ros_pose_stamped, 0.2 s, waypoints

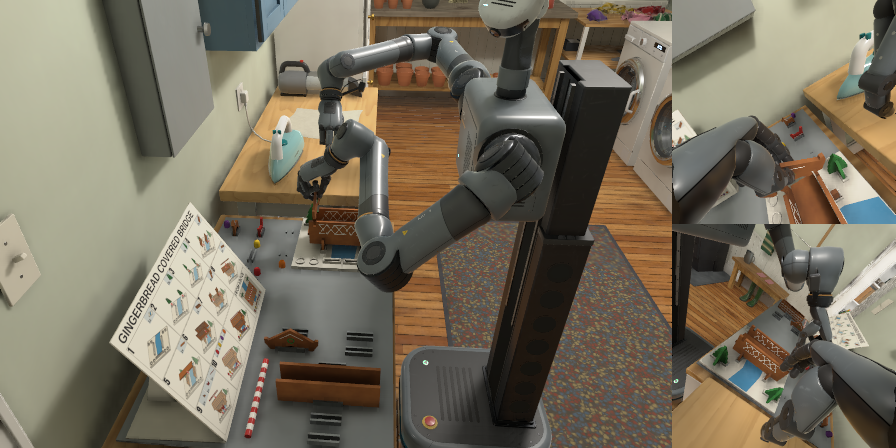R 475 -246 1007, 0 0 -100, 0 100 0, 75, tips 17 1 124, 28 92 125, 6 93 125, -13 40 67. L 511 -69 959, -1 -18 -98, -100 0 1, 2, tips 17 -37 123, 24 -56 125, 6 -56 124, -14 -42 56. Base. Camera 346 1065 1638, 8 -82 -56, -100 -9 -1
right_pose: {position: {x: 0.4747, y: -0.2458, z: 1.0075}, orientation: {x: 0.000, y: 1.000, z: 0.001, w: 0.001}}
right_gripper: {position: 0.0746}
right_thumb: {thumb_x: 0.0168, thumb_y: 0.0011, thumb_z: 0.1237}
right_index: {index_x: 0.0277, index_y: 0.0917, index_z: 0.1251}
right_middle: {middle_x: 0.0056, middle_y: 0.0927, middle_z: 0.1249}
right_ring: {ring_x: -0.0131, ring_y: 0.0401, ring_z: 0.0666}
left_pose: {position: {x: 0.5108, y: -0.0691, z: 0.9590}, orientation: {x: 0.706, y: -0.703, z: 0.061, w: 0.065}}
left_gripper: {position: 0.0023}
left_thumb: {thumb_x: 0.0166, thumb_y: -0.0375, thumb_z: 0.1234}
left_index: {index_x: 0.0243, index_y: -0.0560, index_z: 0.1245}
left_middle: {middle_x: 0.0056, middle_y: -0.0565, middle_z: 0.1242}
left_ring: {ring_x: -0.0135, ring_y: -0.0422, ring_z: 0.0563}
base: {forward: 0.0000, left: 0.0000, turn_left: 0.000}

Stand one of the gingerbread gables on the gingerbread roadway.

right_pose: {position: {x: 0.4746, y: -0.2445, z: 1.0079}, orientation: {x: 0.000, y: 1.000, z: 0.001, w: 0.001}}
right_thumb: {thumb_x: 0.0168, thumb_y: 0.0009, thumb_z: 0.1237}
right_index: {index_x: 0.0275, index_y: 0.0919, index_z: 0.1251}
right_middle: {middle_x: 0.0056, middle_y: 0.0929, middle_z: 0.1249}
right_ring: {ring_x: -0.0131, ring_y: 0.0401, ring_z: 0.0667}
left_pose: {position: {x: 0.5112, y: -0.0674, z: 0.9516}, orientation: {x: 0.704, y: -0.704, z: 0.062, w: 0.066}}
left_gripper: {position: 0.0000}
left_thumb: {thumb_x: 0.0185, thumb_y: -0.0490, thumb_z: 0.1199}
left_index: {index_x: 0.0233, index_y: -0.0492, index_z: 0.1219}
left_middle: {middle_x: 0.0056, middle_y: -0.0520, middle_z: 0.1222}
left_ring: {ring_x: -0.0134, ring_y: -0.0422, ring_z: 0.0562}
